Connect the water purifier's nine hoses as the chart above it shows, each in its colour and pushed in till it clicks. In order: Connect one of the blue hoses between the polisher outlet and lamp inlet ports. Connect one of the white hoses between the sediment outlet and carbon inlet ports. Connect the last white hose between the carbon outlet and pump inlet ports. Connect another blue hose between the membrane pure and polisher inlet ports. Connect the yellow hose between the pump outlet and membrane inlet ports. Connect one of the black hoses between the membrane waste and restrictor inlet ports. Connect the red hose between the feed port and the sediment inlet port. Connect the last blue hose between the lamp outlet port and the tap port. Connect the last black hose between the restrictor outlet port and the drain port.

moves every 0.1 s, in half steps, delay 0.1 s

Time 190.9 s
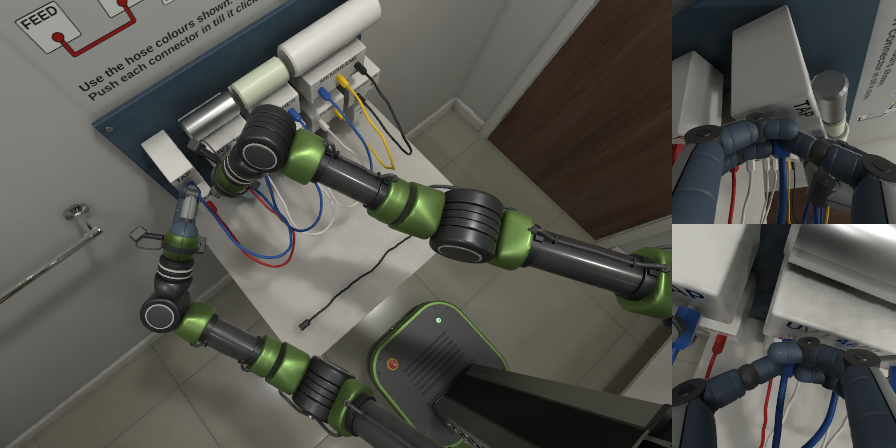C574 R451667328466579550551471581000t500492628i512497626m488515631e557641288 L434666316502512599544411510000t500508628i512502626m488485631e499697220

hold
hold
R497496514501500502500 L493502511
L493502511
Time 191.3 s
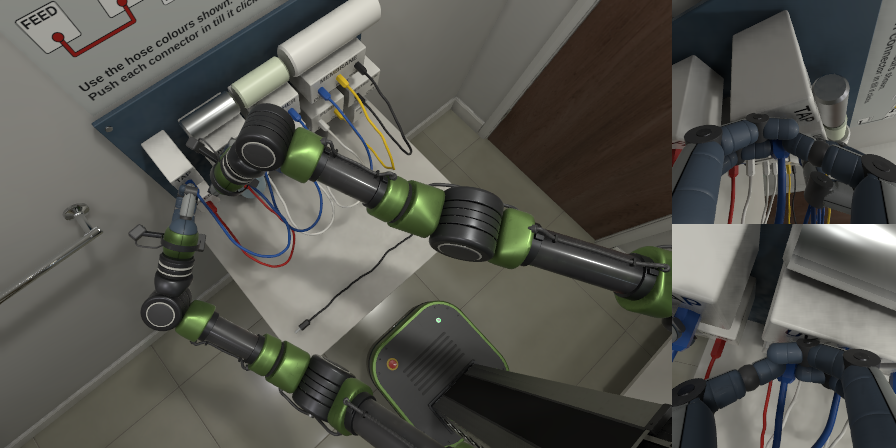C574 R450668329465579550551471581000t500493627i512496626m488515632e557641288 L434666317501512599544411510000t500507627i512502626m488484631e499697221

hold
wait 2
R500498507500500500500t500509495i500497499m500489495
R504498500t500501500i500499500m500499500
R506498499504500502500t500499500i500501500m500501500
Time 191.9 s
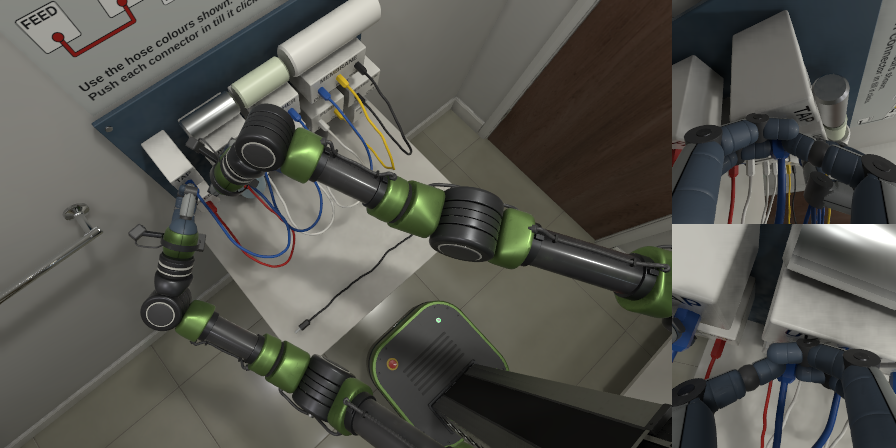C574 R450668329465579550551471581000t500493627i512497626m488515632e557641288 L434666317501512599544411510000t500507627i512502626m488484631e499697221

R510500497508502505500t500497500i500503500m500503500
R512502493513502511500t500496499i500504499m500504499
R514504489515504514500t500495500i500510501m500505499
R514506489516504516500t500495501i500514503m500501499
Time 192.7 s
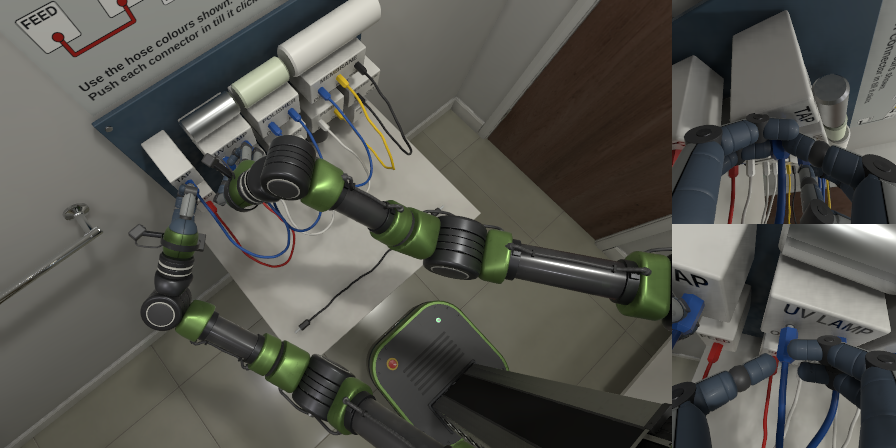C574 R453667326458566562557467575013t500485629i512512629m488517631e560665283 L434666317501512599544411510000t500507626i512502625m488484631e499697221

hold
hold
Rt500504501i500496501m500496500
Rm500495500
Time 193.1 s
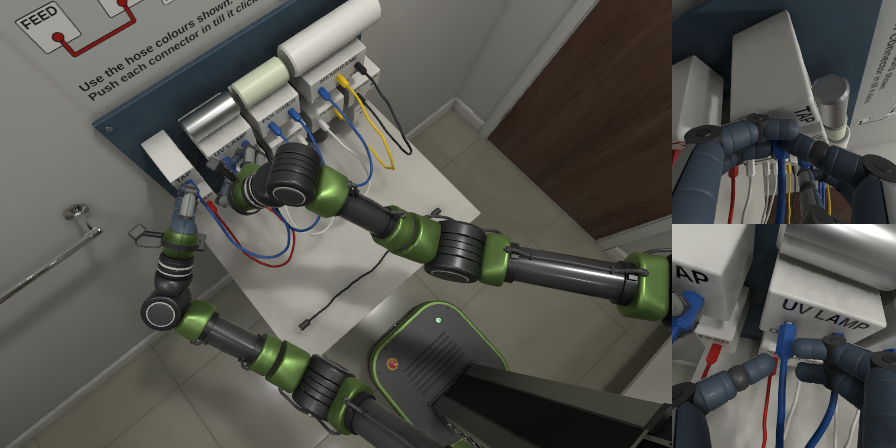C574 R454668325457564563558467574014t500484629i512515630m488516631e561667282 L434666317501512599544411510000t500507626i512502625m488484631e499697221

Rt500505500i500495500m500495500
Rt500505500i500495500m500495500
Rt500506500i500495500m500495500
Rt500505500i500495500m500495500
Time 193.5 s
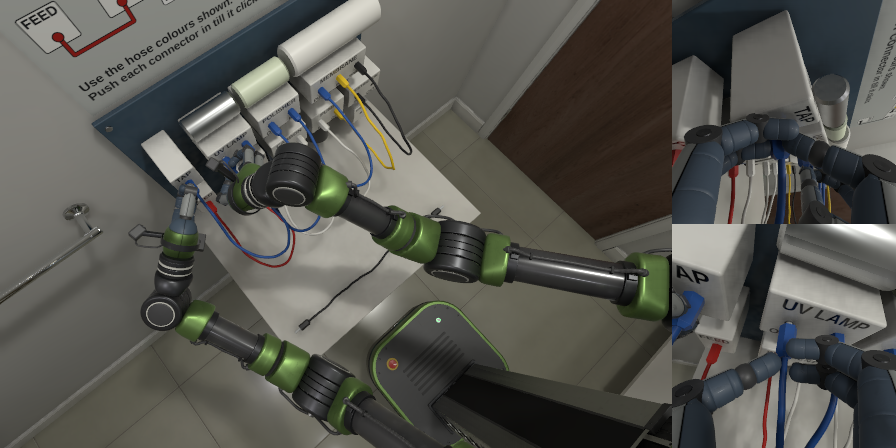C574 R454668325457564563558467574003t500490630i512510631m488510631e561667282 L434666317501512599544411510000t500507626i512502625m488484631e499697221

Rt500506500i500495500m500495500
R499502505t500502499i500494499m500494499
R496502509i500494500m500493499
R494502513t500503498i500499499m500498498
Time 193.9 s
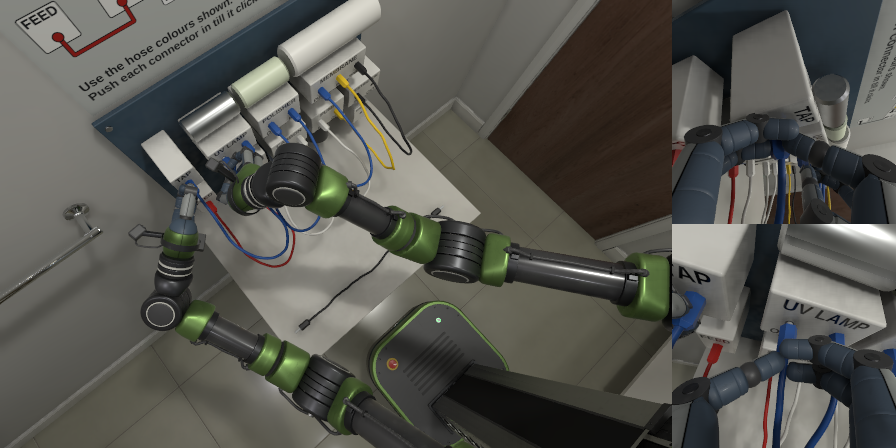C574 R454667325456564563558467574000t500492631i512504631m488508632e561667282 L434666317501512599544411510000t500507626i512502625m488484631e499697221

R490502515t500507496i500499499m500496497
R490502518
R489502521i500499499
R489502525
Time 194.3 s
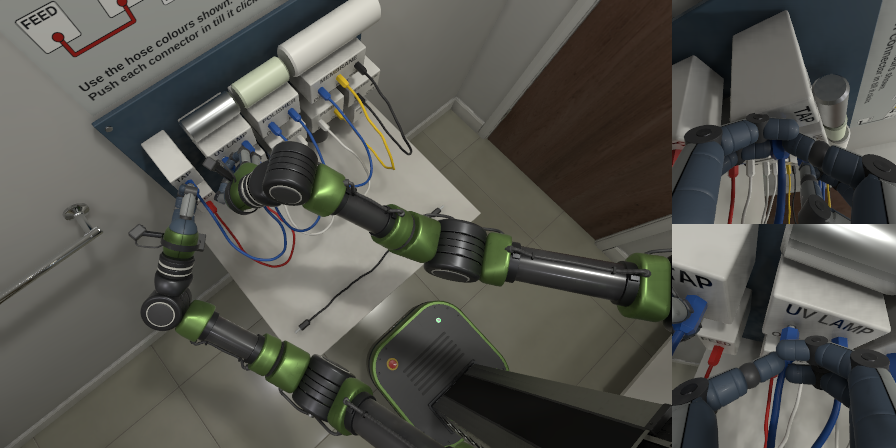C574 R453668326456564563558467574000t500492630i512503630m488507630e560665283 L434666317501512599544411510000t500507626i512502625m488484631e499697221

R489502528t500507496i500499499
Rt500508496i500498499m500495499
hold
hold
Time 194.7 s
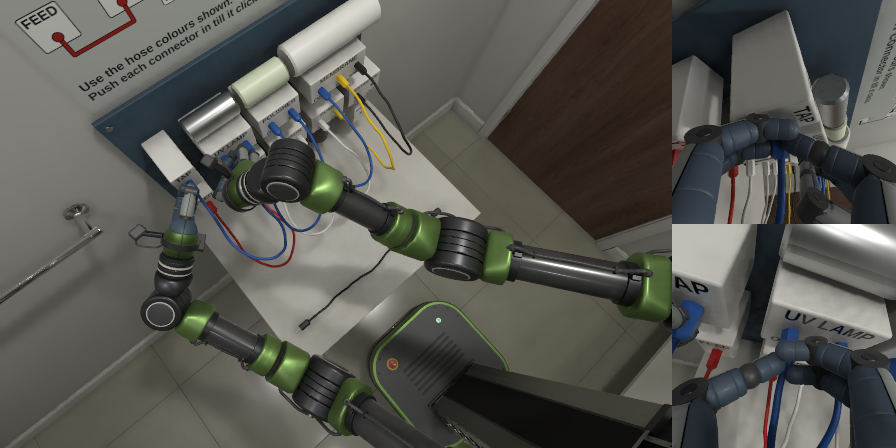C574 R452668327457565563558467574000t500492629i512502629m488507629e560664283 L434666317501512599544411510000t500507626i512502625m488484631e499697221

R499500510t500509496m500494499 L499500505t500488493i500504498m500515494
R505498501500500500500t500505497i500502500m500497500 L503498501t500496497i500501499m500506498
R506498499t500497499i500508501m500504501 L506498499t500501500i500499500m500499500
R506498499t500492500i500513502m500508501 Lt500502500i500498500m500498500
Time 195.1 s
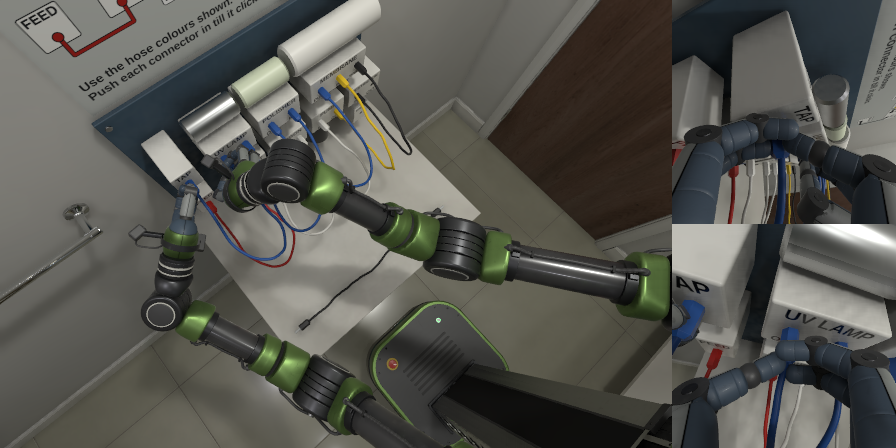C574 R452668327456565563558467574000t500492630i512503629m488508630e560664283 L434666317501512599544411510000t500508627i512502626m488484631e499697220

Rt500490500i500513502m500508501 Lt500503500i500497500m500497500
Ri500511502m500508502 Lt500504500i500496500m500496500
Rt500497500i500505501m500503501 Lt500506502i500485503m500496500
Ri500501500m500501500 Lt500507503i500481505m500498500
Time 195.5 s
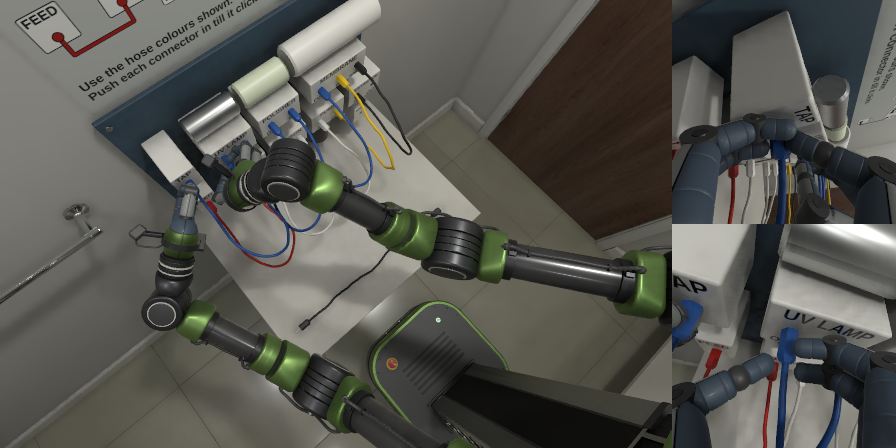C574 R452668327457565563558467574016t500483629i512516631m488516631e560665283 L434666317501512599544411510004t500511627i512499625m488481631e500698220

Ri500499500 Li500480506m500502500
Lt500502502i500484505m500505500
Ri500499500 Li500488504
hold
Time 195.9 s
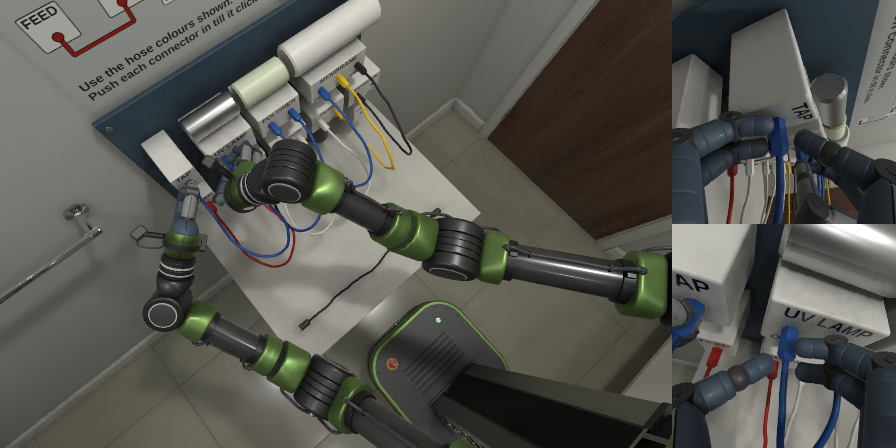C574 R452667326457565563558467574016t500483629i512516631m488516631e560665283 L434666317501512599544411510018t500517630i512483629m488481631e500699220

L501500502498502501500m500504499
Li500494504
Lm500504498
R502498499 Li500496505
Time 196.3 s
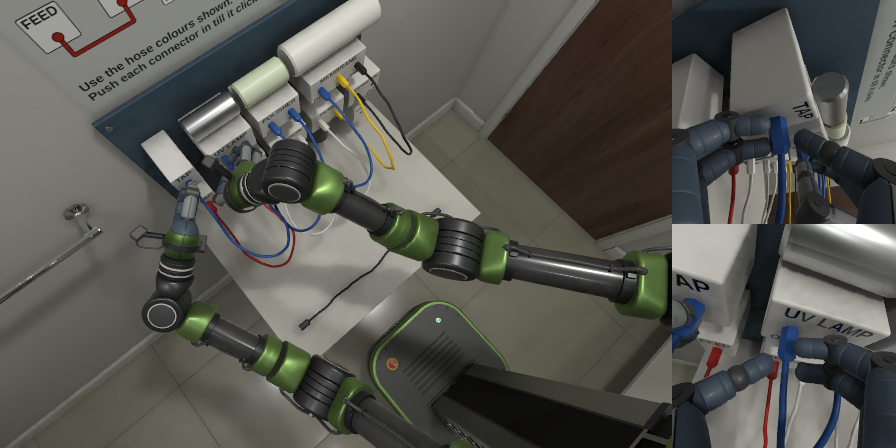C574 R452667326457565563558467574016t500483629i512516631m488516631e560665283 L434666316501512599544411510018t500517630i512481629m488483632e500698220

Lm500504498
Li500496505
R507496496 L503496498i500496505
R513492490 L506496487i500497504
R523482477 L509494469
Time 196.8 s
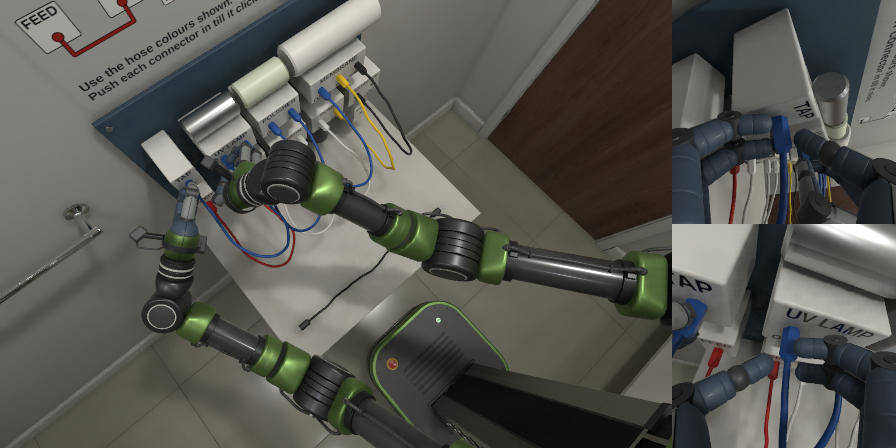C574 R452667326457565563558467574016t500483629i512516631m488516631e560665283 L434666316501512599544411511016t500517630i512482631m488484631e500699220

R535470461500502500500 L512492446500500500500i500499501
R553464445500506500500 L507496423497496502500i500504498
R576464436498512501500 L499506409490488506500i500505497m500499501
R597472432496520500500 L489520404481482511500i500504497m500498501
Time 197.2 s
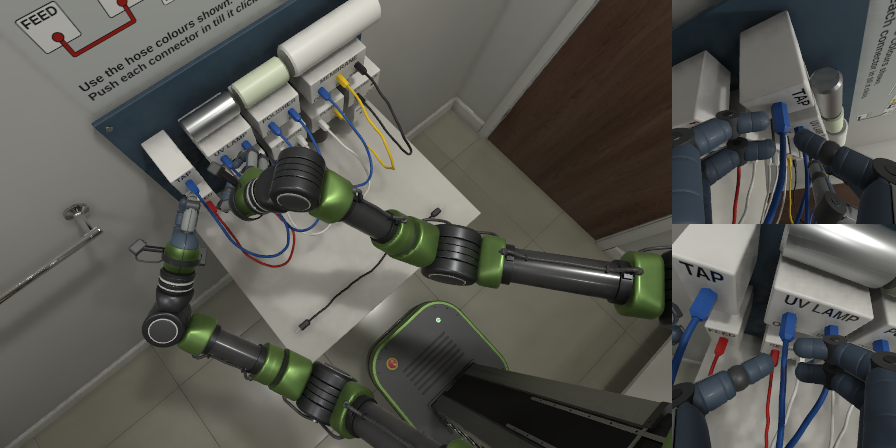C574 R457663320457565563559467574016t500483629i512516631m488516631e561670280 L435666308500513599544411512016t500517630i512480634m488487630e502702215

R611480436494526501500 L483530405475478513500
R617488439494530501500 L482536408472476512500
R620498447495534503500 L489542411471474513500
R619512454495534503500 L502550417469472514500
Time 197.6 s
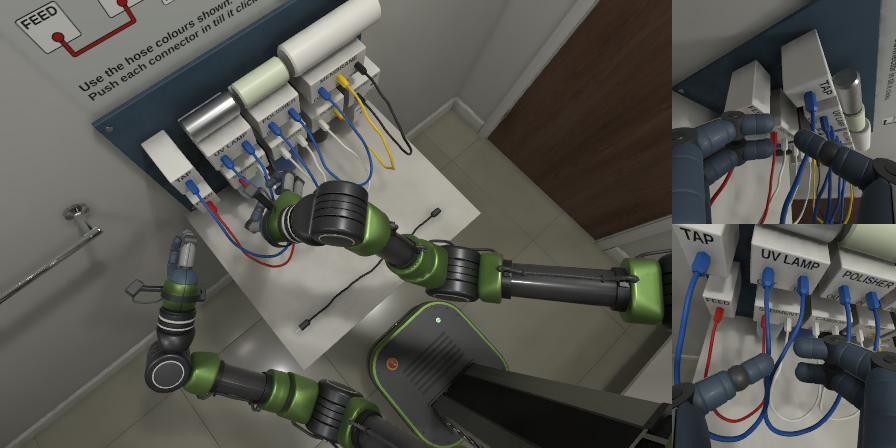C574 R475659308465566566569470566016t500483629i512516631m488516631e565680272 L432671291486526596548417529015t500517630i512484631m488485630e505708206

R618528464495536503500 L520558425467472515500
R614546476495536503500 L537564433466470513500
R608560486497538502500 L553570440466470513500
R603572496497538502500 L567574448465472512500
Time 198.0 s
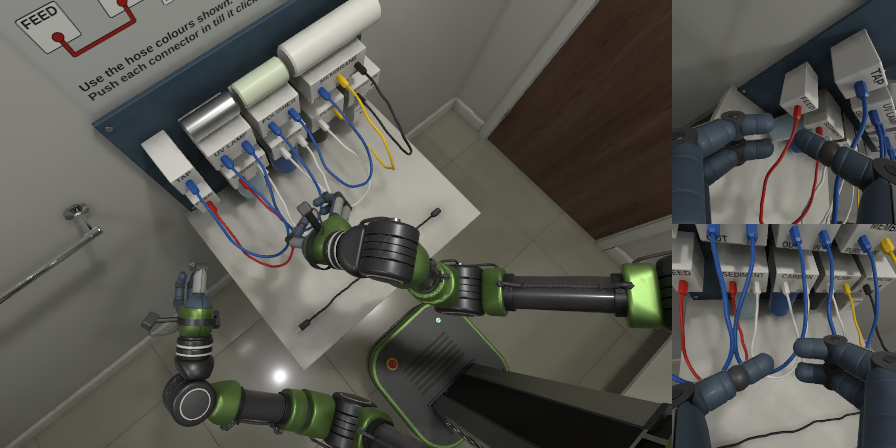C574 R496663301477567570582474551016t500483629i512516631m488516630e572692266 L433682276467542584547430553015t500517630i512484631m488485631e515716200

R601582505498538504500 L580578454467472511500
R598590511498538504500 L587580462466472509500
R594592516499536503500 L589580465466472509500
R591592520498536501500 L588578472465472507500
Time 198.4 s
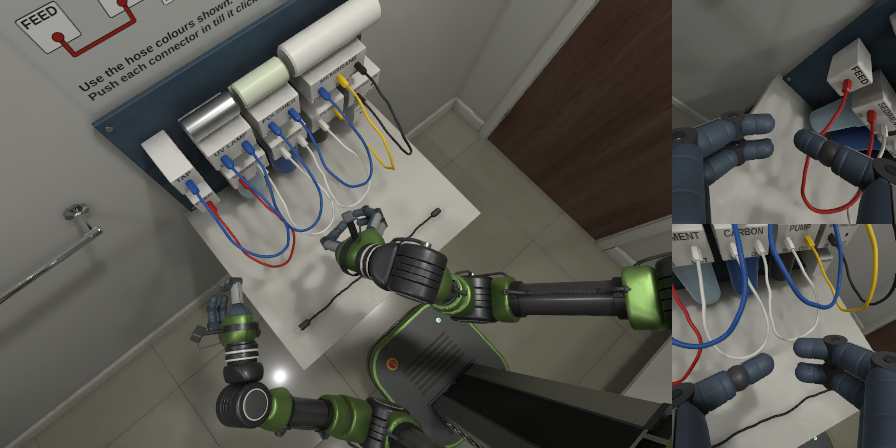C574 R515678302492568573592477532016t500483629i512516631m488516630e584706263 L446697267450555566539446575015t500517630i512484631m488485631e535725195

R590592521500536500500 L583576476465472507500
R590592525500536500500 L580572482464470506500
R586592527500536500500 L577568484464470503500
R584590531500536500500 L574564491464470503500
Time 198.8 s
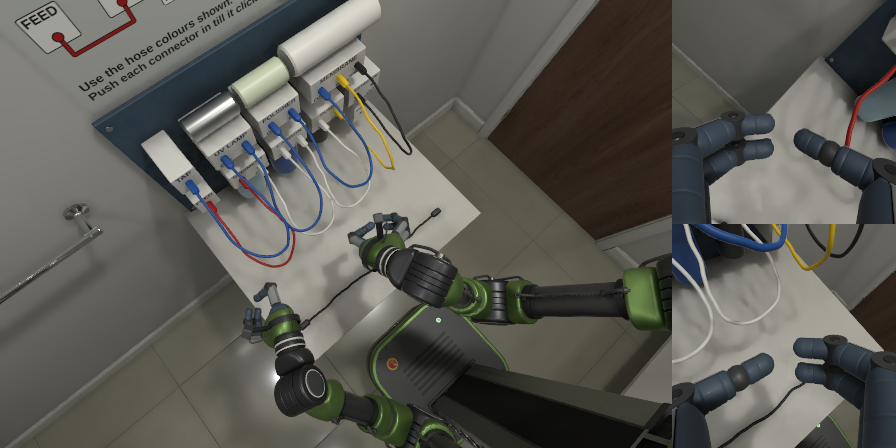C574 R531695306508569572597478511016t500483629i512516631m488516630e600717262 L460711262437565543526466590015t500517630i512484631m488485631e555729190

R583590534500536500500 L570562495464472503500
R583588537500536500500 L566558500463472501500
R581588538499536498500 L564554501465470500500
R578588537499534498500 L566552500464470498500
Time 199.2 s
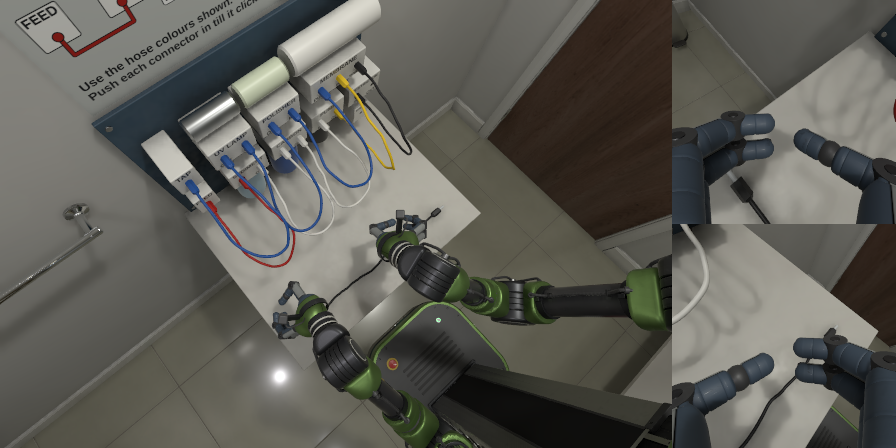C574 R546711312523569568597478489016t500483629i512516631m488516630e616724262 L473723261431571515509488599015t500517630i512484631m488485631e564729184

R577588535500534500500 L569550498464470498500
R573582533500532500500 L568544497467472499500
R566574528500528500500 L563538497471474499500
R554560519500522500500 L554528496476478498500
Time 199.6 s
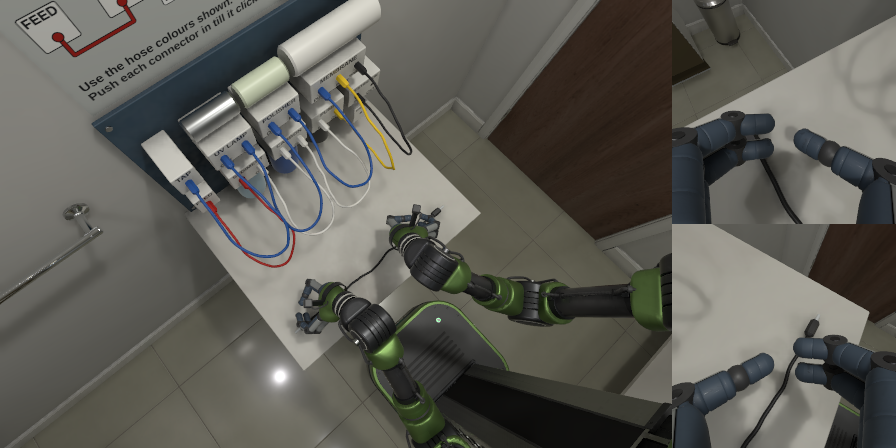C574 R560727318538569561592477469016t500483629i512516631m488516630e628727262 L485733260432572487491510599015t500517630i512484631m488485631e563729183

R540546513500518500500 L544520495483484499500
R526530508500512500500 L530512496487488498500
R514516503
hold
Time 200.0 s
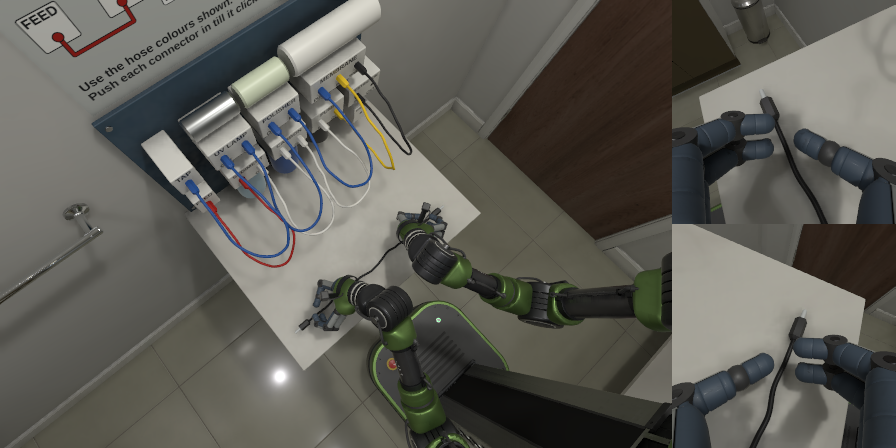C574 R568737321545569556588477458016t500483629i512516631m488516630e634728261 L493737259434569470480522596015t500517630i512484631m488485631e562729185

hold
R502498499
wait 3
L499498498
hold
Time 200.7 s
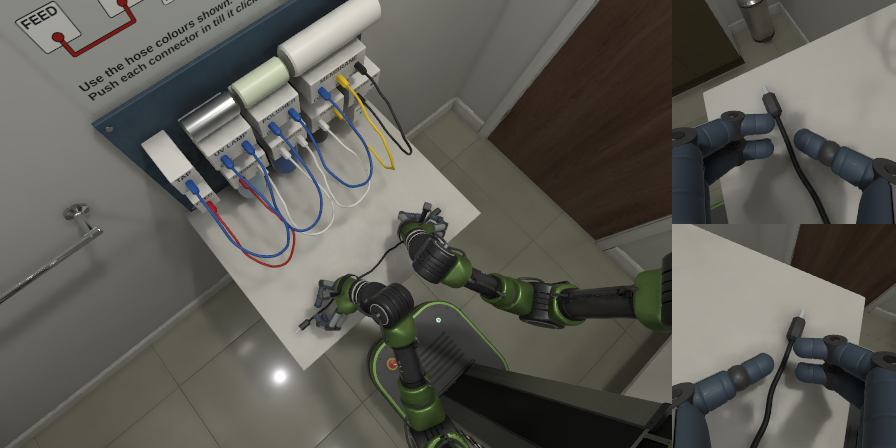C574 R569737322546569556587477457016t500483629i512516631m488516630e635728261 L494737259435569469479523595015t500517630i512484631m488485631e561729186

hold
hold
R509502507501502502500 L493502492501498502500
R517506513 L485506486501496502500
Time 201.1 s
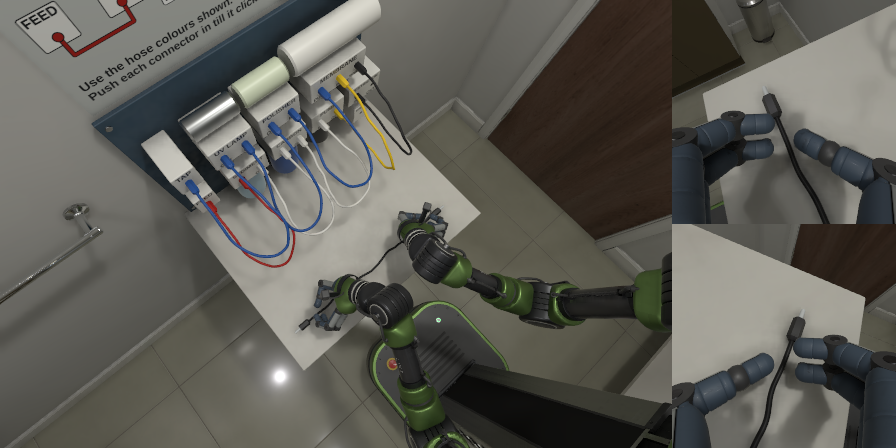C574 R569737322546569556587477457016t500483629i512516631m488516630e635728261 L493737259435569469479523595015t500517630i512484631m488485631e561729186

R530512522501504502500 L472514477500492500500
R537520527500506500500 L465518472502490499500
R537528527500506500500 L465526472503490501500
R531530524 L471530475
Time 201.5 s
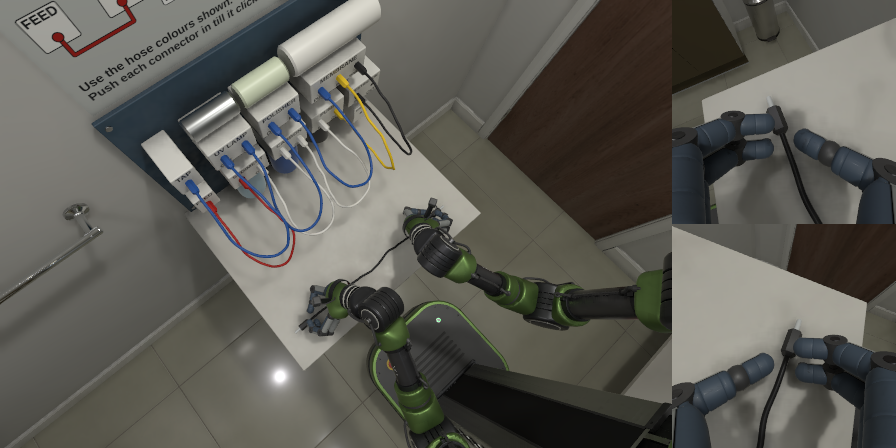C574 R574740326547570554586478454016t500483629i512516631m488516630e638729260 L488740255437570466474522594015t500517630i512484631m488485631e562729185

R520526514 L481526484500496500500
R513520506 L489518490
R505514501 L497514495
R503510501 L501512497
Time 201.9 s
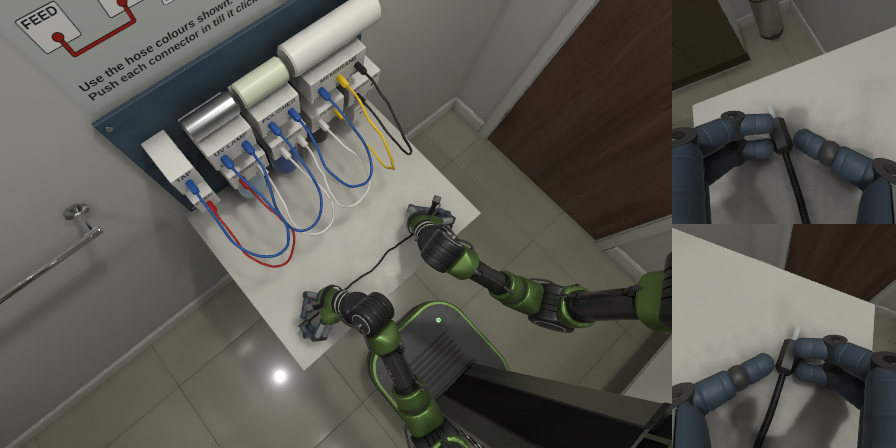C574 R577744328547570554586478453016t500483629i512516631m488516630e642729259 L485744252438570465472522593015t500517630i512484631m488485631e563729183

R502506499
hold
hold
Rt500504500i500495500m500496501 Lt500495500i500505500m500504501
Rt500505500
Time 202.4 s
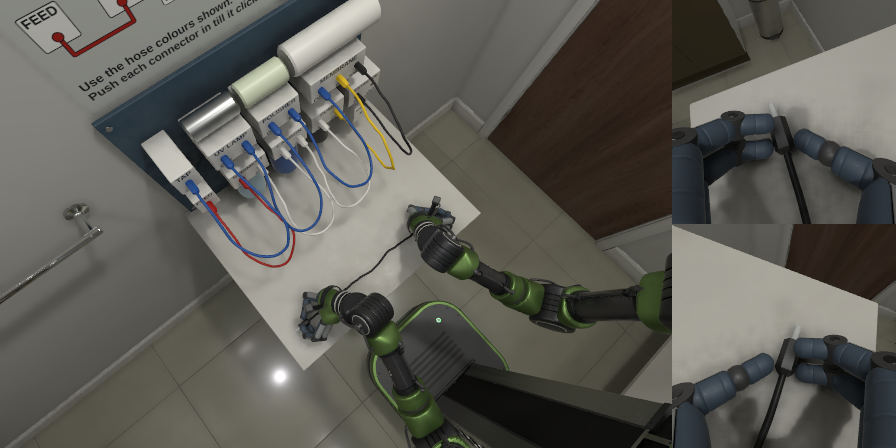C574 R578746329547569554586478454015t500483629i512516631m488516630e642729259 L484745252437570465472522593015t500516630i512484631m488485630e563729183

Rt500505500i500495500 Lt500494500i500505500
R500504500t500499500i500495500m500498500 Lt500500499i500506499m500499500
Rt500499500i500495500m500500499 Li500506500
Ri500495500
